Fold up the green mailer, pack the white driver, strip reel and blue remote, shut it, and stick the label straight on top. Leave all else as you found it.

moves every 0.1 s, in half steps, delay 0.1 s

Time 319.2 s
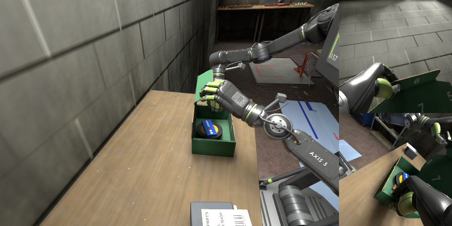C534 R550621436500600500483500401011t515531624i520557625m503558625r488558621l472557609e614581498 L529574390444536575547588492004t518458623i521439626m504439628r487439623l472446609e614603298

R502430508494514497500t500490500i500514500m501513500r500513500l500513501 L523480462499500489500t498519501i500489499m500488498r500490499l500485500
R499442514487526493500t500496500i501507500l500511500 L524480457498500488500m500493499r500492500l500490500
R497464520482538492500t500501500l500506499 L522484461500500487500t499505500m500498500r500497500l501494500
R495478523479546491500m500501500 L516488462500498484500i500501500r500499500e508458452
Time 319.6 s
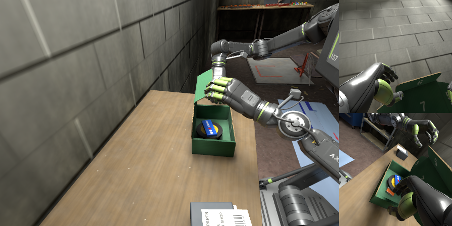C534 R550608438502600493468494405038t515520624i521573625m504573625r488573621l472573610e615578501 L533570381447542574553584491037t516478624i521426625m504426625r487427622l472428610e615596288

R494486526478548489500l500502500 L510494465503496480500e507462459
R494486526476550490500 L502502467506492474500e506470469
R496486525476550490500 L497510470511490469500e504478477
R496486527477550492500e546494525 L495510471511490469500e501478481
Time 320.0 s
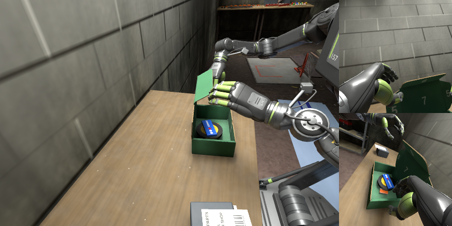C534 R548605443503597475435483426038t515520624i521573626m504573625r488573621l472576609e625578506 L535571374452548574568573496038t515479624i521427625m504426626r487426622l473425610e617588279

R496488527478550489500 L493512470510490467500
R496488525478550489500 L493512470511490466500
R497488524476550490500 L491512471511490466500
R499488523476550490500 L491512471510490467500
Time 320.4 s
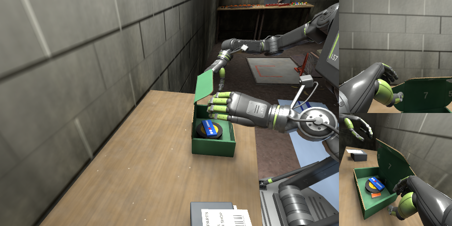C534 R547602448497591458411479459038t515520624i521573626m504573625r488573621l472576609e635577510 L533574367460553575584553507038t515479624i521427625m504426626r487426622l473425610e617583275

R497488524476548490500 L493512470510490467500
R496486523476548490500 L493514470511490466500
R498486522476550490500 L493514470510488465500
R499488523478550489500 L493512470509490466500
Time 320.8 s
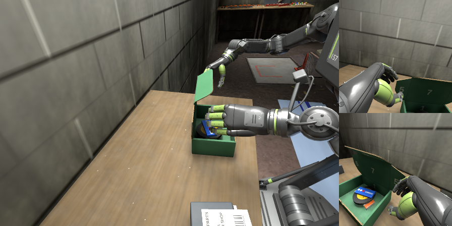C534 R545600453485583446402482499038t515520624i521573626m504573625r488573621l472576609e643577513 L531577361469556576594529517038t515479624i521427625m504426626r487426622l473425610e616577271

R499488523478550489500 L489514472511490469500
R498488522476550490500 L486516478511488474500
R493488520475550491500 L480522488512484480500
R485488518475548496500 L469526501513480491500
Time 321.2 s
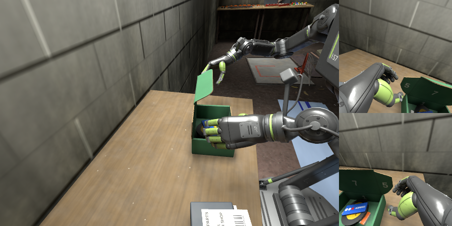C534 R544597458469574441408492538038t515520624i521573626m504573625r488573621l472576609e648581510 L528581356475557578596506527038t515479624i521427625m504426626r487426622l473425610e614572268

R471490514472544504500 L458532511512478498500
R456494511469540515500 L454534520514476504500
R445496507470536521500 L453534523513476507500
R443494504472532524500 L457532521512476505500e495570574
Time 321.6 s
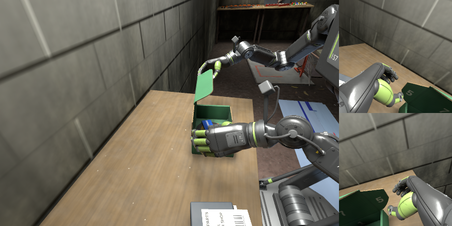C534 R535595461445558440426499567038t515520624i521573626m504573625r488573621l472576609e647594500 L518588359462548579590500543038t515479624i521427625m504426626r487426622l473425610e612587279

R454494500479526520500 L468524517509482504500
R474496498486516512500 L482514510505490504500
R490498499494506506500 L493504504502494504500
R498498501499502503500
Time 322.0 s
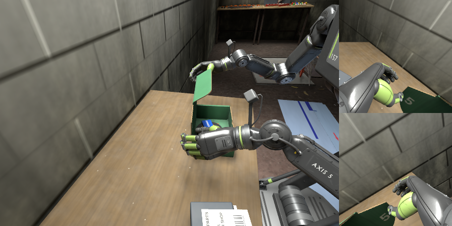C534 R526594461430543443437500578038t515520624i521573626m504573625r488573621l472576609e643605485 L511593362452543577585500553038t515479624i521427625m504426626r487426622l473425610e611598292

hold
hold
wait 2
L502496499
L503496496
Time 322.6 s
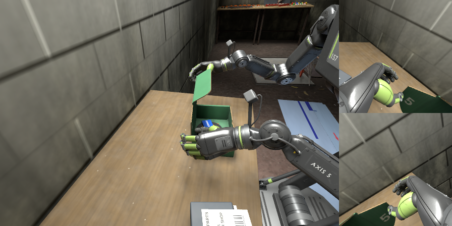C534 R526594461429542444438500578038t515520624i521573626m504573625r488573621l472576609e643605484 L511593362451543576584500554038t515479624i521427625m504426626r487426622l473425610e612599293

hold
hold
hold
R504498486500504500500 L499500519
R509500475500506500500 L496502534500498500500
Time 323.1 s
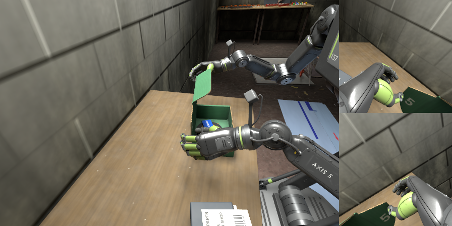C534 R526594461429542444438500578038t515520624i521573626m504573625r488573621l472576609e643605484 L511593361451543576584500554038t515479624i521427625m504426626r487426622l473425610e612599293

R506500469500506500500 L497500540
R502500470500506500500 L501500540500496500500
R500500470 L504498537
R499498473500502500500 L507498533500496500500
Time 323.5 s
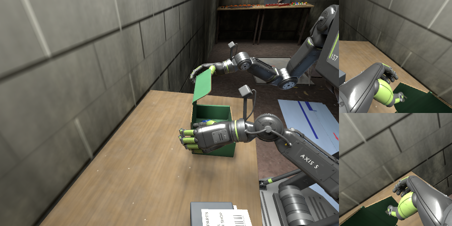C534 R526594455427543447441500581038t515520624i521573626m504573625r488573621l472576609e642609476 L510593369450543575583500555038t515479624i521427625m504426626r487426622l473425610e609603301

R499496482498502501500 L506498524
R501498490 L505498513500498500500e496502509
hold
R502498499
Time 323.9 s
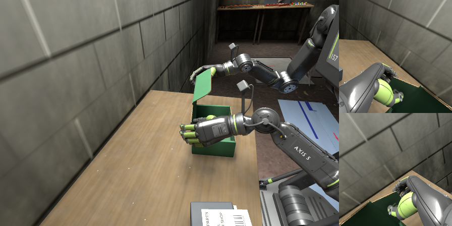C534 R525594451426542448443500582038t515520624i521573626m504573625r488573621l472576609e641611471 L511594375448543574582500557038t515479624i521427625m504426626r487426622l473425610e608605307

hold
hold
Rt500505500i500494500m500495500r500496500l500495500 Lt500495500i500504500m500506499r500505500l500504500
hold
Rt500505500i500494500m500495500r500496500l500495500 Lt500495500i500504500m500506500r500505500
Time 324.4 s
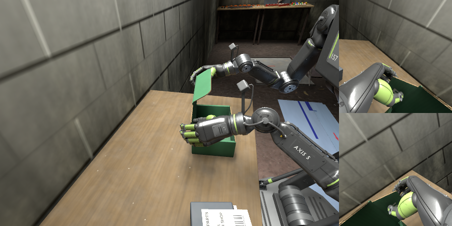C534 R525594451426542448443500582033t515522624i521570626m504571625r488571621l472573609e641611471 L511594375448543574582500557034t515478624i521429625m504429625r487429622l473427610e608605307

Rt500504500i500494500m500495500r500496500l500495500 Lt500501500i500504500m500505500r500505500l500504500
Rt500504500i500494500m500495500r500496500l500495500 Li500504500m500504500r500505500l500505500
Rt500504500i500494500m500495500r500496500l500495500 Li500504500m500505500r500505500
Rt500504500i500494500m500495500r500496500l500495500 Li500504500m500505500r500506500l500506500
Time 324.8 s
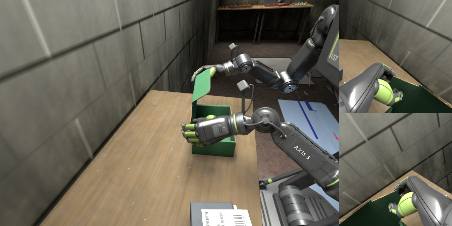C534 R525594451426542448443500582021t515528624i521563626m504565625r488566621l472567609e641611471 L511594375448543574582500557027t515477624i521434625m504435625r487435622l473432610e608605307

Rt500504500i500494500m500495500r500496500l500494500 Li500504500m500505500r500506500l500506500
Rt500499500i500494500m500495500r500501500l500494500 Li500504500m500505500r500506500l500506500
Ri500494500m500495500r500501500l500494500 Li500504500m500505500r500506500l500506500
Ri500495500m500495500l500494500 Li500504500m500505500r500501500l500506500
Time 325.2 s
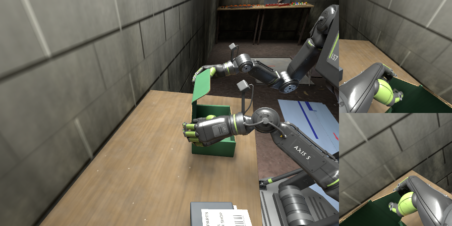C534 R526594451426542448442500582014t515529625i521556626m504559625r488565622l472560609e641611471 L511594375448543574582500557023t515477624i521439625m504441625r487441622l472439610e608605307

Ri500499499m500495500l500494500 Li500504500m500505500l500506500
Rm500495500 Li500504500m500505500r500499499l500505500
Rt500505499i500495498m500500499l501494500 Li500504500m500505500
Rt501513497i499491498m500499499r500499500 Li500505500m500503500
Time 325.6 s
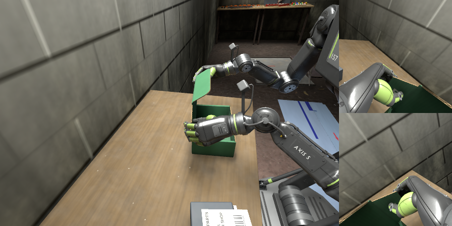C534 R526594451426542448442500582012t515527625i521554625m504553626r488565622l472554609e641611471 L511594375448543574582500557017t515478624i521443625m504447625r487442622l472446610e608605306

Rt502519495i499488497m500497498r500498499 Li500505500
Rt502521493i499488496m500496498 Lt500496500i500502500
Rt502521493i499489495m500496498r500498499l500499500 Lt500488498i500503498m500503499r500501500l500504500
Ri499490496r500499500 Lt501481496i500506497m501505498r500502500
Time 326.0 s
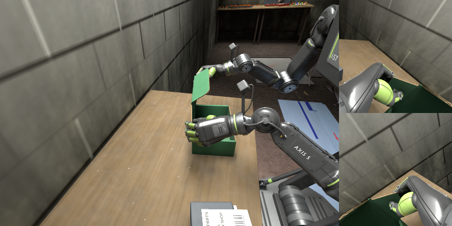C534 R526594451426542447442501582003t515532624i521548625m504551624r488564621l473550609e641611472 L511594375448543574582500557013t515476624i521447626m504450625r487442621l472447610e608605306

Rm500497499 Lt502478494i499509496m501506497r501502499
R508498498503504501500i499493497 L507498501500498500500t502482494i499507497r501503499
R520498491503508501500t502519494i498491497m501496499 L522498502500494500500t502483495i499506498m500509496r501504499
R528498485500510500500 L532498505500490500500m500510496r500503499
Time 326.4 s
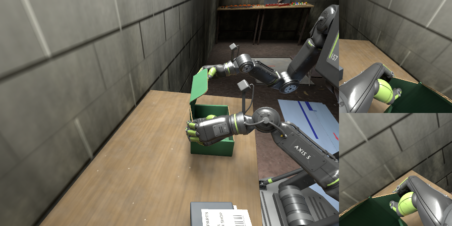C534 R526594451425542449443500582000t515534623i522547624m504551624r488563621l473549609e641611471 L512594375448543574582500558002t515468623i520452623m505450625r488443621l472451610e609605307

R528498480500512500500m501495497r500499500 L535498510500488500500m501511495
R525498475500516500500t503516495i498489496m500494497e511514458 L532498517500486500500t503484495i500506498m502512494r500504499
R520498471500518500500e504510466 L529498523501484502500i500507498m501513493
R516498466498518501500t503513495i499487494m500493496e498506467 L528498530501482502500
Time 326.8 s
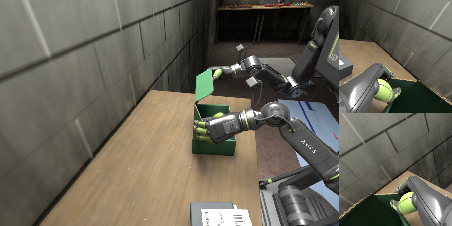C534 R532594447420543457453500588000t515537623i520549625m505552624r488562621l472549609e645614463 L518594376440543568575501566000t515465623i520452624m507450626r488443621l472451609e614610312

R511498462498518501500e491504466 L525498537502480499500
R506498460500518500500t502515494i499488495m500497499r500499500e482504467 L521498539502480499500t503487496i499509496m498514492r500504498l501499500e508514564
R502498453500518500500t498518493m500501501e476502468 L519498544503482501500e494506551
R500496454498512501500e478500476 L513496541501488502500e488502536
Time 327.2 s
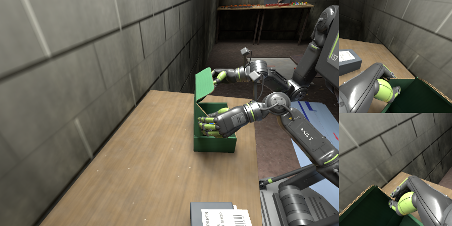C534 R534594443414543472468500595000t518534624i524550625m504548623r488562621l473549609e644615456 L522594380430543557563500578000t515462622i521449625m505448627r487445621l470454608e618614325

L507496530t502489496m502511495r501501500e491500521
Ll503494502e496500509
Rt499516495m500495498r500499500
L503498514503504501500t500486495m500509496
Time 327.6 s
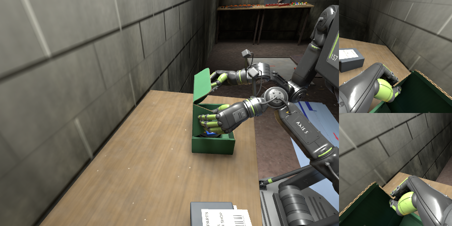C534 R534594439413543476474500596001t518536623i524554627m504551624r488561621l473549609e641615453 L523594383427543553559501581000t517462623i521447626m505449627r488446621l471452609e617614329

Lr500501500
R500498487
L504498511
R499498498501486502500t500508498i497492498m500498499e501496536 L503498501500510500500t500493497i500507497m501504498
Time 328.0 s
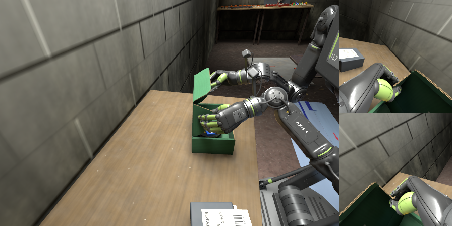C534 R534594439413543476474500596001t518536623i524554627m504551625r488560621l473549609e641615453 L523594383427543553559500581000t517462623i521446626m503449627r488447621l472451609e617614330

R496500518501470502500t500499500i500501500m500499500e507486587 L504500482502520499500t501500500i501500500m501500500r500499500
R499500535498462501500t500497500i500502501m500503500r500502500l500502500e518476616 L506500469502528499500t500502500i500497500m500498500r500497500l500498500
R508498544498462501500t500495500i501505501m500505500r500505500l500504500 L508500461500530500500t500504500i500495500m500495500r500495500l499496500
R518498545500466500500t500489500i501515500m500514500r500511500l500513500 L514500458501528502500t499511500i500487499m500484499r500490500l499488500
